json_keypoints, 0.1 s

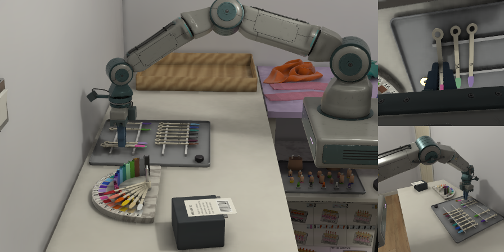R 729 48 44, 0 0 -100, -2 -100 0, 7. Base. Camera 433 1792 806, 5 -93 -37, -100 -5 0
{"arm": {"points": [729.3, 48.6, 163.7, 729.3, 62.0, 43.7, 728.8, 35.0, 43.7]}, "base": [0.0, 0.0, 0.000]}

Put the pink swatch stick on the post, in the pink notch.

{"arm": {"points": [724.3, 73.7, 205.5, 726.6, 83.4, 85.5, 721.4, 64.0, 85.5]}}
